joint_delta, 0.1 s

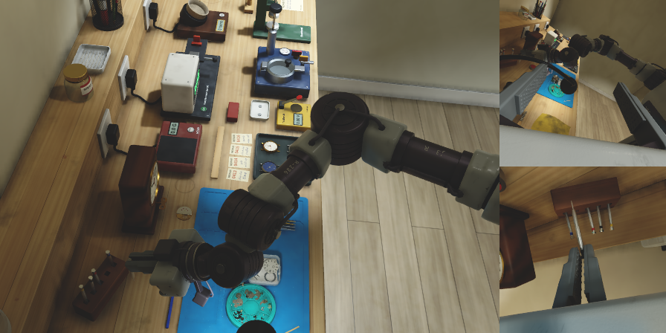R joints 84 34 -98 93 -44 -60 139, 730 -214 113, 85 -19 -50, 21 98 -1, 7. L joints 65 51 -43 89 -56 52 -103, 533 129 323, -5 -100 -7, -94 3 34, 104. Torso joints 732. Camera 542 252 954, -1 -65 -76, -100 -6 7

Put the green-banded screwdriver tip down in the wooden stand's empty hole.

R506497493476522519478494 L500500500500500500500500
